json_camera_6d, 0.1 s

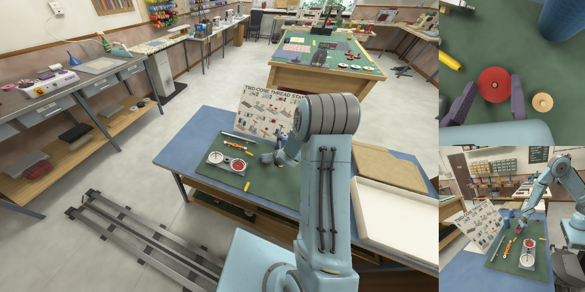R 285 64 802, -7 13 99, 99 -9 8, 57. Base. Head 23 48. Camera 676, 0 -67 -74
{"arm": {"position": [0.285, 0.064, 0.802], "rotation": [-0.100, -0.987, 0.125, 0.993, -0.091, 0.078], "gripper": 0.057}, "base": [0.000, 0.000, 0.000], "head": [0.404, 0.833]}

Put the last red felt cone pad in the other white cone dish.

{"arm": {"position": [0.284, 0.055, 0.792], "rotation": [-0.101, -0.987, 0.124, 0.993, -0.092, 0.079], "gripper": 0.052}, "base": [0.000, 0.000, 0.000], "head": [0.403, 0.833]}
